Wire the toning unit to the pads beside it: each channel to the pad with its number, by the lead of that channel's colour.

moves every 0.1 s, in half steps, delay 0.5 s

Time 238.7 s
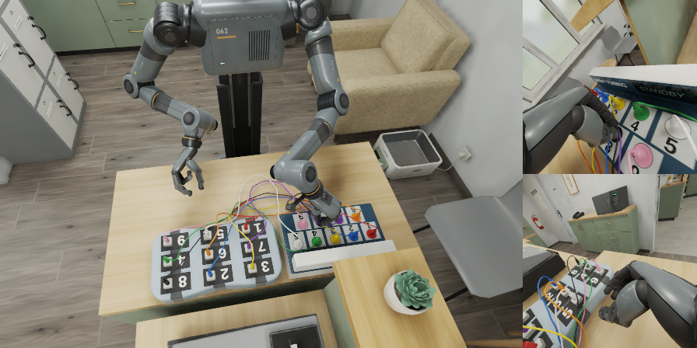C557 R450701365544565437412517456024t517527624i525567624m506567625r487540567e389683468 L554710341500600500407500536001t516463624i524447626m506444626r486457557e566672433

L497500492497500499500
hold
hold
L503500508
L505500516
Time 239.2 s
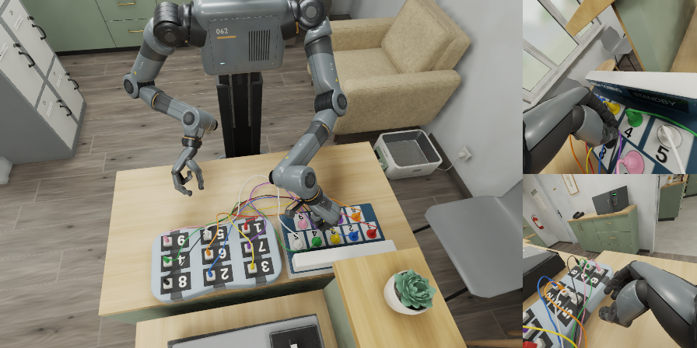C557 R450701365544565437412517456024t517527624i525567624m506567625r487540567e389683468 L553710337500600501407499536001t516463624i524447626m506444626r486457557e564669430

L506500520
L505500523
L505500523
L506502520
L504502517
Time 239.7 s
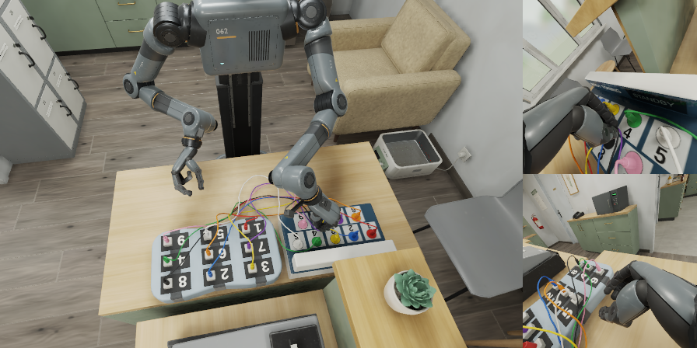C557 R450701365544565437412517456024t517527624i525567624m506567625r487540567e389683468 L553710337500600499407500536001t516463624i524447626m506444626r486457557e563670430

L502502511
L502502506
L499500503503500501500t504469486i499518492m500518491
Lt505466484i498519491m500519490
Lt505467485
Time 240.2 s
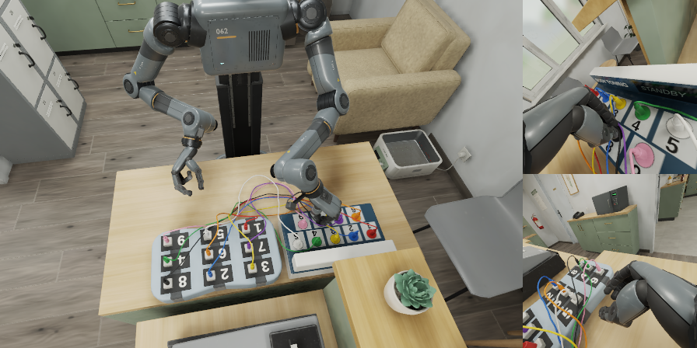C557 R450701365544565437412517456024t517527624i525567624m506567625r487540567e389683468 L554710343500600499407500536001t516463624i524447626m506444626r486457557e567673434

Lt504472488i499515493m500516491
Lm500516492
hold
L503500498
L505500497
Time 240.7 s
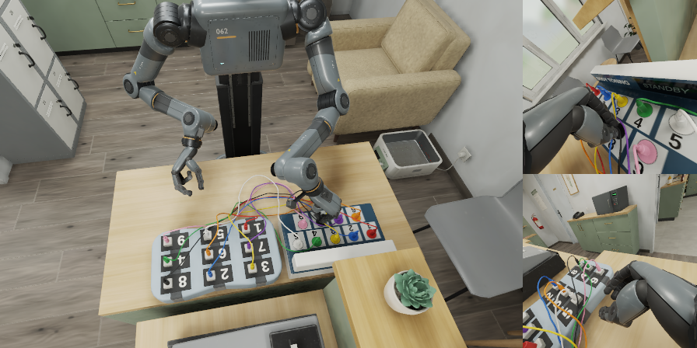C557 R450701365544565437412517456024t517527624i525567624m506567625r487540567e389683468 L554710344500600500407500536001t516463624i524448625m506445626r486457557e567673435

L503502498
L502504499
L500506500
L500508500
L500512500t504469486i499517493m500518490
L500512500t505466484i498519492m500519489
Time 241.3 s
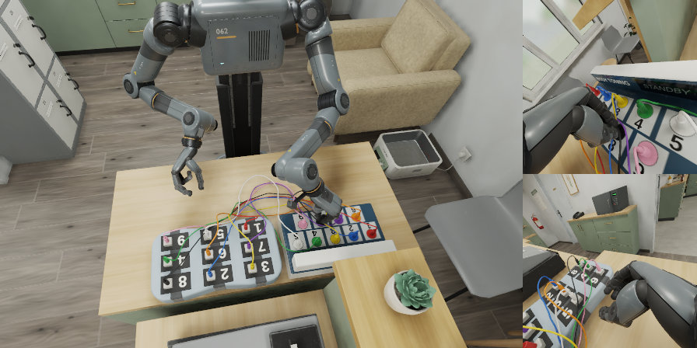C557 R450701365544565437412517456024t517527624i525567624m506567625r487540567e389683468 L555710344500600500407500536001t516464624i524447625m506444626r486457557e568673435

L500508500t504469486i499517492m500518490
L497506499t505466483i498519491m500519489
Lt506463481i498520490m500521488
hold
L500504500
